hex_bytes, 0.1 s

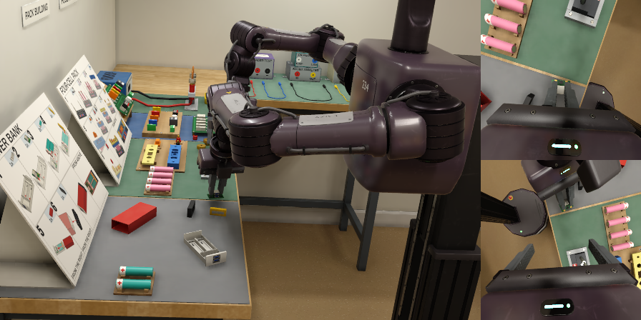R 14 507 1430, -3 96 -29, -99 0 10, 110. L -20 599 1322, -10 94 32, 96 0 28, 13. Base. Camera 639, 3 36 93, 100 -7 0

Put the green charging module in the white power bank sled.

8008008008008008000007167B97918128017D1FFE800800800
